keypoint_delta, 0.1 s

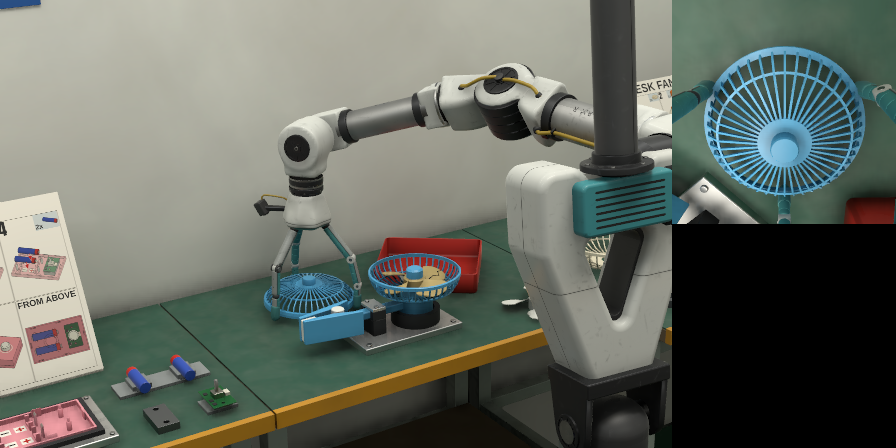R -82 809 1840, -3 100 0, 66 2 75, 158, tips 0 -85 199, 73 44 200, -74 43 200. Camera 1624, -1 34 94, 100 4 0

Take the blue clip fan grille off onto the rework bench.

R500502500511500512491500490t500534504i456475503m544473503
